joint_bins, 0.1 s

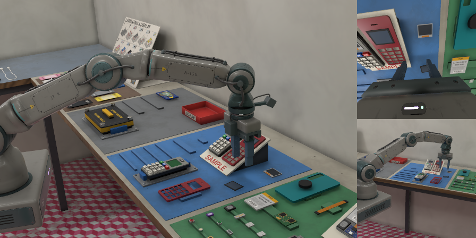R joints 10 60 -14 42 12 79 -35, 735 -172 61, 0 0 -100, 28 -96 -1, 52. Torso joints 409. Base. Camera 404 -1283 631, 13 92 -36, 98 -17 -7

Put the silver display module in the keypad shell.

129 132 128 120 128 132 128 121 128 128 128 128
